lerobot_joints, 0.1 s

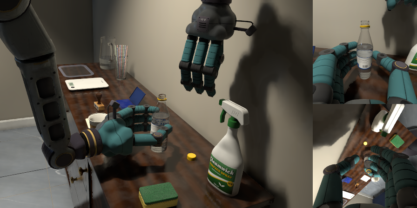R joints 27 61 40 56 -56 76 -156, 873 -376 283, 1 0 -100, -98 21 -1, 40, tips 0 -35 232, 37 32 234, 0 33 235, -37 33 235. L joints -27 99 -25 80 -5 -81 98, 873 -234 104, 83 -56 0, -56 -83 0, 51, tips 0 41 231, 37 -37 234, 0 -39 234, -37 -39 234. Torso joints 283. Camera 42 -506 548, 87 30 -39, 35 -94 6
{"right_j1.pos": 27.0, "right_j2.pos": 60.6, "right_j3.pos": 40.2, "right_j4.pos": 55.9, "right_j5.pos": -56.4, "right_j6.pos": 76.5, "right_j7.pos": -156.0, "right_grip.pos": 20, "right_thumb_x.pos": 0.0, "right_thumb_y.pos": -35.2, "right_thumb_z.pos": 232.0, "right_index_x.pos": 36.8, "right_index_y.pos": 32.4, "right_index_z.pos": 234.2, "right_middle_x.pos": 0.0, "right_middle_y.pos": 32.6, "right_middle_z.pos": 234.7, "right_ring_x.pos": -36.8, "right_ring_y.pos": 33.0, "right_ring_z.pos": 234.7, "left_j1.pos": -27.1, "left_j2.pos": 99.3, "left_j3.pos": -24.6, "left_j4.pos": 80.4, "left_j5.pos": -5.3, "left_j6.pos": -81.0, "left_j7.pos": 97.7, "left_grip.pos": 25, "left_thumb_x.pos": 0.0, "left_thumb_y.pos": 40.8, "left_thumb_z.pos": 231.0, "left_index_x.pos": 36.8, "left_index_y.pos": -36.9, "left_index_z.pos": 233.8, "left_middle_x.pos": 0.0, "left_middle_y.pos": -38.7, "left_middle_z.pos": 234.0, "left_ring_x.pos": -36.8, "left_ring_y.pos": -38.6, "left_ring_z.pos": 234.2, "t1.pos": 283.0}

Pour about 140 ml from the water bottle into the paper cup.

{"right_j1.pos": 26.1, "right_j2.pos": 60.0, "right_j3.pos": 40.3, "right_j4.pos": 54.3, "right_j5.pos": -55.5, "right_j6.pos": 78.6, "right_j7.pos": -156.8, "right_grip.pos": 20, "right_thumb_x.pos": 0.0, "right_thumb_y.pos": -35.4, "right_thumb_z.pos": 231.6, "right_index_x.pos": 36.9, "right_index_y.pos": 32.7, "right_index_z.pos": 234.1, "right_middle_x.pos": 0.0, "right_middle_y.pos": 32.7, "right_middle_z.pos": 234.6, "right_ring_x.pos": -36.9, "right_ring_y.pos": 33.2, "right_ring_z.pos": 234.2, "left_j1.pos": -27.2, "left_j2.pos": 99.2, "left_j3.pos": -24.6, "left_j4.pos": 80.4, "left_j5.pos": -5.3, "left_j6.pos": -80.9, "left_j7.pos": 97.7, "left_grip.pos": 18, "left_thumb_x.pos": 0.0, "left_thumb_y.pos": 20.9, "left_thumb_z.pos": 225.1, "left_index_x.pos": 36.9, "left_index_y.pos": -27.7, "left_index_z.pos": 231.3, "left_middle_x.pos": 0.0, "left_middle_y.pos": -28.5, "left_middle_z.pos": 231.5, "left_ring_x.pos": -36.9, "left_ring_y.pos": -27.6, "left_ring_z.pos": 230.8, "t1.pos": 283.0}
